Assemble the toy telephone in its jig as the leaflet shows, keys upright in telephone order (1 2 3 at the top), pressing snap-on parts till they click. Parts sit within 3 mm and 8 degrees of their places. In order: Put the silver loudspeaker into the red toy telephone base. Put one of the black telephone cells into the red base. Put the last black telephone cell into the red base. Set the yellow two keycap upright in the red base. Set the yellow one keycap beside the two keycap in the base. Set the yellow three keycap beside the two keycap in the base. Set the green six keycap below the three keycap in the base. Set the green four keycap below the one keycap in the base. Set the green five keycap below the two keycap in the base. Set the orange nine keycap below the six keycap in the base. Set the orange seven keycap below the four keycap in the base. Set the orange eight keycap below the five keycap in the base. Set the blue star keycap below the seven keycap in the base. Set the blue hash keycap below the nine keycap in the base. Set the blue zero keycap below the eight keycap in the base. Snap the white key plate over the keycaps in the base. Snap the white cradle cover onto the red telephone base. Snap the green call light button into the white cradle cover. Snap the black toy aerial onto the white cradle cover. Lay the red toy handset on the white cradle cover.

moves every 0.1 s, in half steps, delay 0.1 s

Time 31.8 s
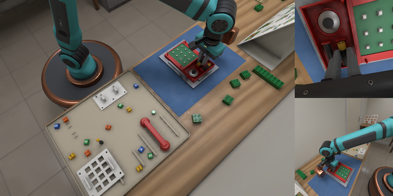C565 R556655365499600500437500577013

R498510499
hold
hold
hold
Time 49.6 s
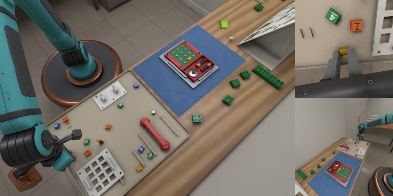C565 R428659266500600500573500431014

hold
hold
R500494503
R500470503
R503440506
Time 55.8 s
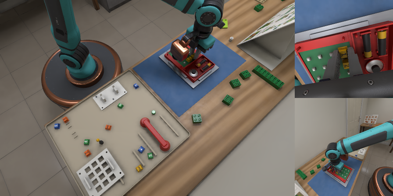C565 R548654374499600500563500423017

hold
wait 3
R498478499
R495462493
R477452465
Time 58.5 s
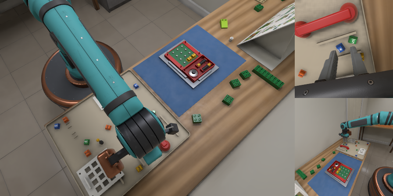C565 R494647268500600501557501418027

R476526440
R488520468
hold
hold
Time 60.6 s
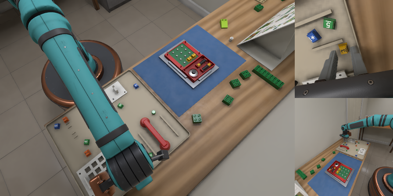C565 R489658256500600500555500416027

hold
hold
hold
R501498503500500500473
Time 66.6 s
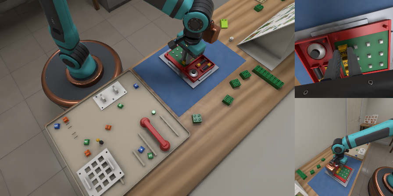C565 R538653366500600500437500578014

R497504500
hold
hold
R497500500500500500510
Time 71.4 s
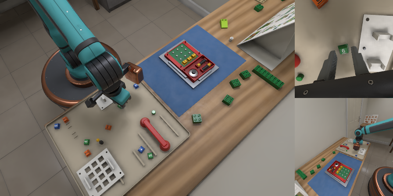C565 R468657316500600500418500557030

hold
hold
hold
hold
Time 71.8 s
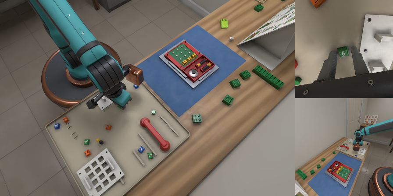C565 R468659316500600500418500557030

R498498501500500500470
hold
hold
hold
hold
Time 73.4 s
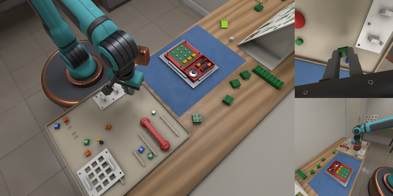C565 R482646327500600499405500532017

R634496615502420500500
R636498617502418500500
R635500617502420500500
R635500614502422498500
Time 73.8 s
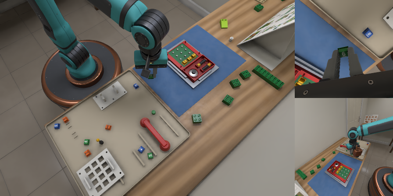C565 R503645344499600499400499490017

R630502609502428498500
R617504599503438499500
R600510587501448498500
R574516565501462498500
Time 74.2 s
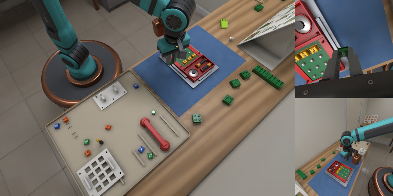C565 R523646361499600500412499453017

R549520545501474498500
R529516525501484498500
hold
hold
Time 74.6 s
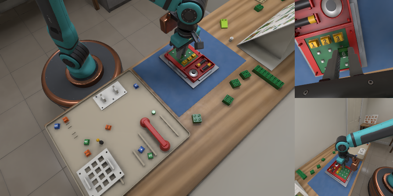C565 R533648370500600500422500438017

hold
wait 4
R497496497
hold
hold
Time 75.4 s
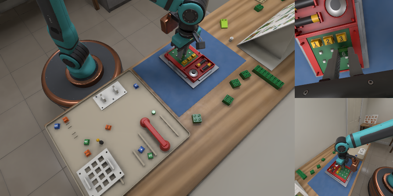C565 R534649370500600500423500437017

hold
R497498500
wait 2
R497506500
R497514503
R497518503
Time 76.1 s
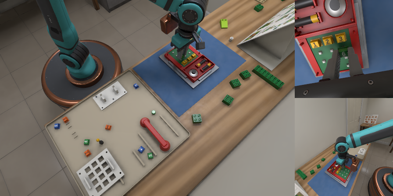C565 R534649370500600500423500437017

R497520503
R497516500
R497514500
R497510500
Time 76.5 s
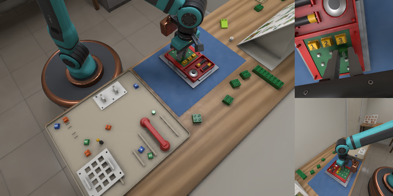C565 R534653370500600500423500437017

R497508500
hold
hold
hold
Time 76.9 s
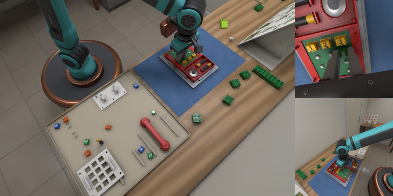C565 R534654370500600500423500437017

hold
R497498500500500500510
R497498500500500500505
hold
hold
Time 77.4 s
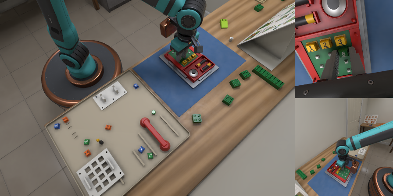C565 R534654370500600500423500437022

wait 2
R498480499
R495460496500504500500
R478438479500516500500
R455428461500532500500
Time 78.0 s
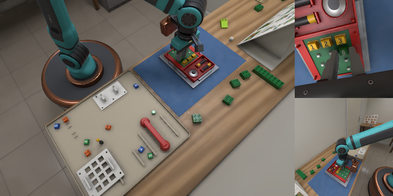C565 R533651370500600500422500437022

R425438431500550500500
R402456407500564500508
R386476392500574500500
R379488385500580500500
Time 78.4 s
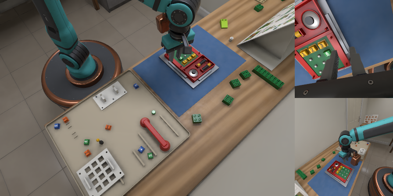C565 R523643360500600500409500459030

R374494383500582500500
R374496384499586502500
R374498382500588502500
R374498383498590502500
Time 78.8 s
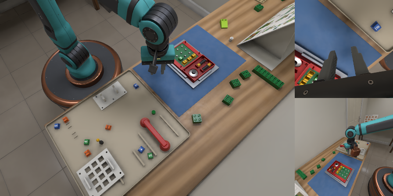C565 R504642342500600501400500502030

R374500382498592502500
R374500383498592500500
R374500382498592501500
R374498383498592501500
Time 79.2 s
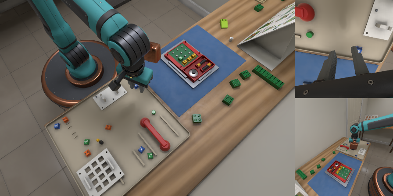C565 R485642323501600501413500549030

R373498382498590501500
R374498381498588501500
R374498383499586501500
R375498383498584503500
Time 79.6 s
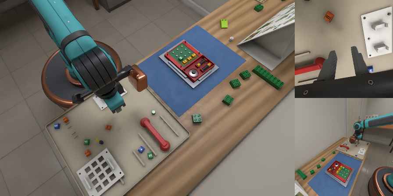C565 R466642305501600501446500584030

R376502386498580503500
R382508389498574504500
R396522403498564501500
R416536422498552502500
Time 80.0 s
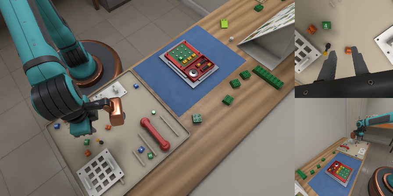C565 R447642287500600501485499599030

R445548450498534502500
R471550475
R490538492
hold
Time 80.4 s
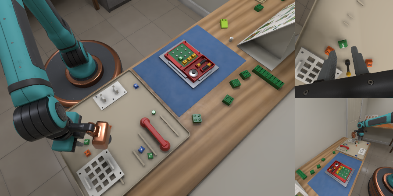C565 R439649279500600500504500600030

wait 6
R500496504
hold
hold
R500514502500500500495
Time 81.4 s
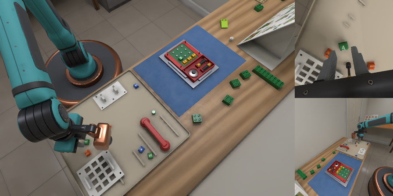C565 R439651279500600500504500600030

R502528500500498500500
R502538500
R500536500
R500528502
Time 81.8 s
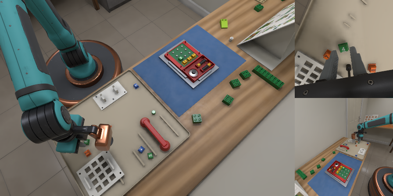C565 R439655279500600500504500600025

R500520502
R500512502
hold
hold
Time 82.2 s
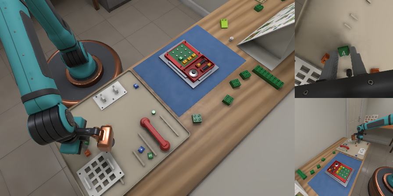C565 R439659279500600500503500600025

hold
hold
R500498502500500500475
hold
hold
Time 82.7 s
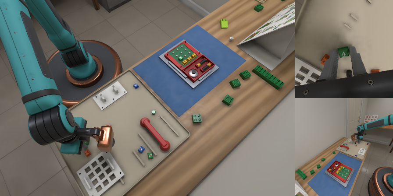C565 R439659279500600500503500600017

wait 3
R498484502
R498462502
R510438514500492500500
R531420531500478498500
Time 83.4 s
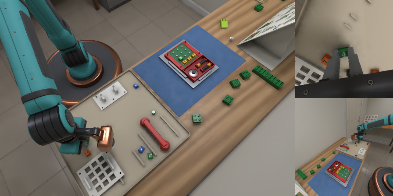C565 R439658279500600500503500600017

R560422559500462500500
R586440584500448500500
R604462602500438500500
R615480612500432498500
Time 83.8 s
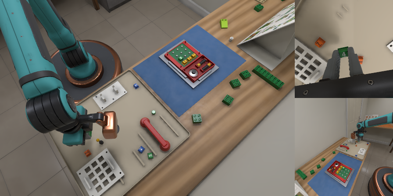C565 R446647285500600500487500599017

R618492616502430498500
R620496619503426499500
R621498619503424499500
R621498620501422498500
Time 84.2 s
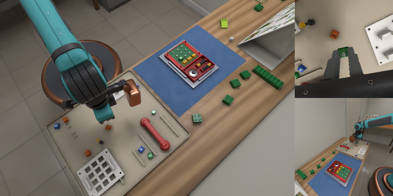C565 R464645302499600500453500588017

R622500620501420498500
R622500619501418498500
R622500619501418499500
R622498618502418499500
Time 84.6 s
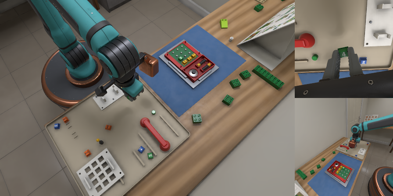C565 R483645320500600499421500561017

R622498618502418499500
R622498618502418499500
R621500618502420499500
R622500619502420500500
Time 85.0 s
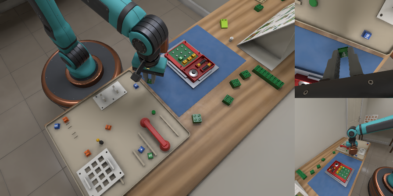C565 R501645338500600499402500521017

R621500618502422500500
R622498618502424500500
R620500616502428498500
R617500615502432498500
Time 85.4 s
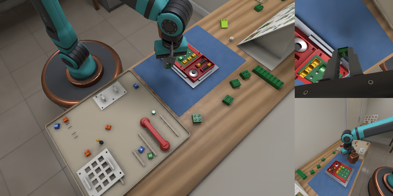C565 R520645356499600500402499479017

R607506605501440498500
R594510591501450498500
R575516573501460498500
R553520551501470498500
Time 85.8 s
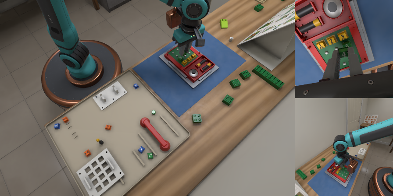C565 R537645373500600499414499448017

R532518531501480498500
R515512516
R505506507
hold
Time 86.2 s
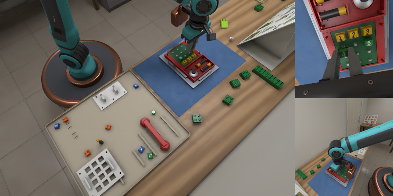C565 R544649379500600500422500437017

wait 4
R497496497
R495496496
hold
hold
